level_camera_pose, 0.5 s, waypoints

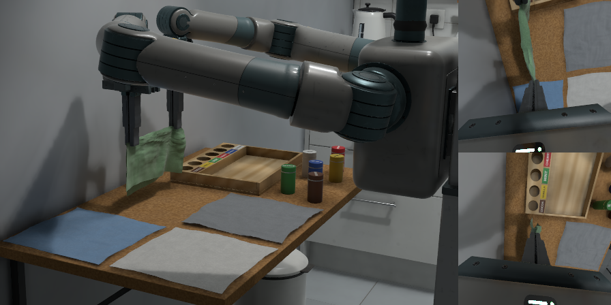R -130 429 1893, 0 100 0, 88 0 -47, 2. L -219 432 1726, 0 100 0, 88 0 -47, 2. Base. Camera 1365, 0 26 97, 100 -1 0
R467607723500600500588500453002 L445608681500600500588500453002 B500500500

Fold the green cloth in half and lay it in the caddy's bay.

R467607723500600500589500453000 L445608681500600500588500453000
